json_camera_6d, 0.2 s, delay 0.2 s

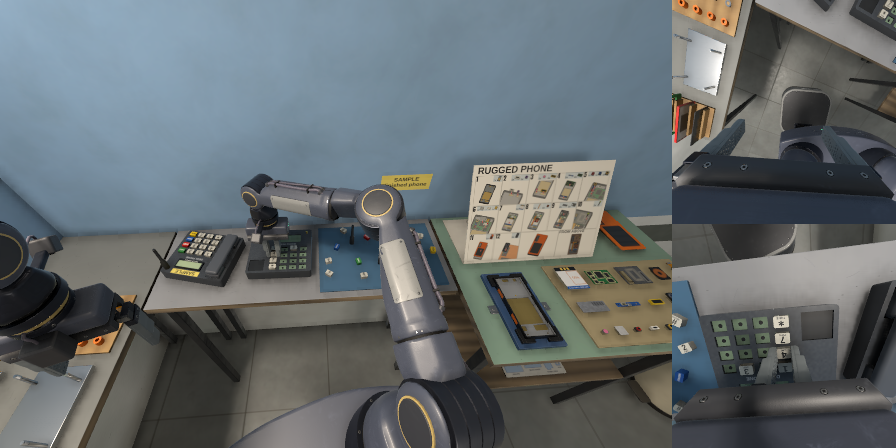R -188 84 823, 0 74 67, -100 4 -4, 19. L -333 184 397, 0 69 72, 94 -25 25, 110. Base. Camera 703, 0 -69 -72
{"right": {"position": [-0.188, 0.084, 0.823], "rotation": [0.051, 0.671, -0.740, -0.999, 0.036, -0.036], "gripper": 0.019}, "left": {"position": [-0.333, 0.184, 0.397], "rotation": [-0.355, -0.673, 0.650, 0.935, -0.254, 0.247], "gripper": 0.110}, "base": [0.000, 0.000, 0.000]}

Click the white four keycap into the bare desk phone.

{"right": {"position": [-0.188, 0.084, 0.822], "rotation": [0.052, 0.670, -0.741, -0.999, 0.037, -0.036], "gripper": 0.034}, "left": {"position": [-0.333, 0.184, 0.397], "rotation": [-0.355, -0.673, 0.649, 0.935, -0.255, 0.247], "gripper": 0.110}, "base": [0.000, 0.000, 0.000]}
